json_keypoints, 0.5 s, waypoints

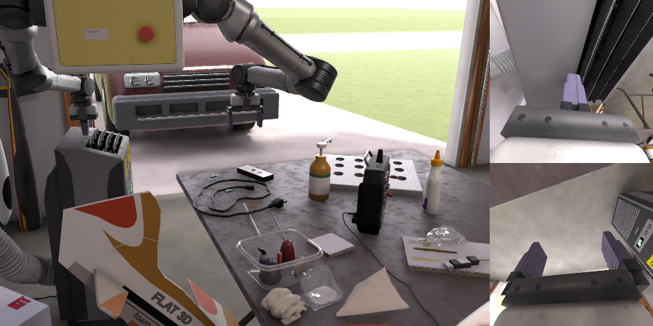R 354 -406 131, 0 0 -100, 0 100 0, 94. L 634 151 62, 0 0 -100, -8 -100 0, 0. Base. Camera -1273 -11 553, 92 -22 -32, -23 -97 1
{"right": {"points": [353.7, -406.1, 251.1, 353.8, -463.3, 131.2, 353.8, -349.3, 131.0]}, "left": {"points": [633.7, 151.4, 182.1, 632.7, 140.9, 62.1, 634.3, 160.8, 62.1]}, "base": [0.0, 0.0, 0.000]}

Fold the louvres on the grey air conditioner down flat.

{"right": {"points": [353.5, -406.2, 251.0, 353.6, -463.3, 131.1, 353.5, -349.3, 131.0]}, "left": {"points": [632.0, 132.2, 164.6, 631.5, 121.9, 44.6, 633.1, 141.9, 44.6]}, "base": [-0.2, 0.0, 0.000]}
